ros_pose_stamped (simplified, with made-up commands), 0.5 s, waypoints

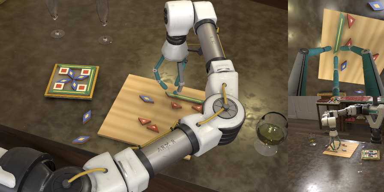R 678 -211 877, 0 0 -100, -97 26 0, 31, tips 0 -23 200, 19 11 199, -19 11 199. Base. Camera -238 -502 1820, 64 28 -72, 40 -92 0
pose: {position: {x: 0.6780, y: -0.2108, z: 0.8771}, orientation: {x: -0.608, y: 0.794, z: -0.001, w: 0.002}}
gripper: {position: 0.0313}
thumb: {thumb_x: 0.0000, thumb_y: -0.0225, thumb_z: 0.1999}
index: {index_x: 0.0186, index_y: 0.0109, index_z: 0.1994}
middle: {middle_x: -0.0193, middle_y: 0.0109, middle_z: 0.1994}
base: {forward: 0.0000, left: 0.0000, turn_left: 0.000}

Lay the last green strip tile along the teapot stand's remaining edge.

pose: {position: {x: 0.6863, y: -0.2565, z: 0.8683}, orientation: {x: -0.335, y: 0.942, z: -0.002, w: 0.002}}
gripper: {position: 0.0319}
thumb: {thumb_x: 0.0000, thumb_y: -0.0228, thumb_z: 0.1992}
index: {index_x: 0.0183, index_y: 0.0110, index_z: 0.1994}
middle: {middle_x: -0.0194, middle_y: 0.0110, middle_z: 0.1994}
base: {forward: -0.0001, left: 0.0000, turn_left: 0.000}
